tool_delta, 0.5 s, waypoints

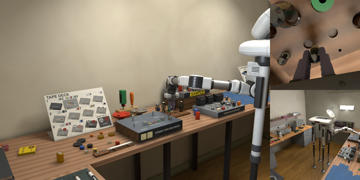R 273 545 1849, 0 100 1, 93 0 37, 18. Base. Camera 610, -1 21 98, 100 3 0

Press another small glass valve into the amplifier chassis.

R434684457500500490482 B500500500
